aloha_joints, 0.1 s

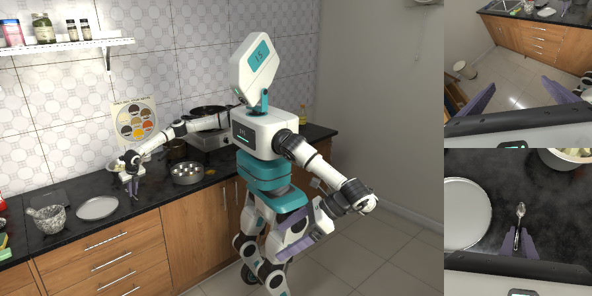R joints 83 29 -98 50 -108 80 99, 634 -377 23, 9 -33 -94, -96 -26 0, 18. L joints -35 56 75 101 105 -97 129, 333 528 232, 60 -42 -68, -63 -78 -8, 128. Torso joints 372. Base. Camera 779 1086 849, -40 -83 -40, -89 46 -6
[-0.604, 0.982, 1.312, 1.771, 1.834, -1.694, 2.244, 1.00, 1.450, 0.510, -1.708, 0.866, -1.879, 1.394, 1.732, 0.14, 0.372, 0.000, 0.000, 0.000]

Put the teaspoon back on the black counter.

[-0.604, 0.982, 1.312, 1.771, 1.834, -1.694, 2.244, 1.00, 1.494, 0.536, -1.702, 0.945, -1.875, 1.450, 1.765, 0.14, 0.372, 0.000, 0.000, 0.000]
